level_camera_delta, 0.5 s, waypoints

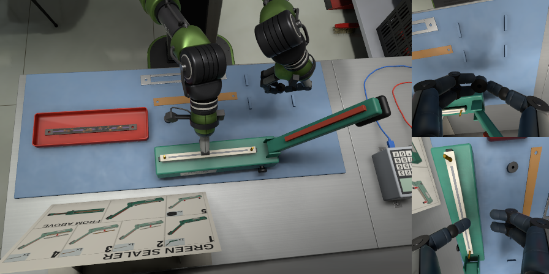R 37 772 268, 0 100 0, -11 0 99, 30, tips 0 -24 130, 12 23 131, -12 23 131. L 248 748 389, -1 100 1, 99 1 -13, 16, tips 0 17 129, 12 -16 130, -12 -15 130. Base. Camera 1756, 6 95 32, 100 -6 0

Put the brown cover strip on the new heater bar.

R418560643501500500501t500500500i500499500m500499500 L499500500500500500485t500492496i500507497m500505498 B500500500
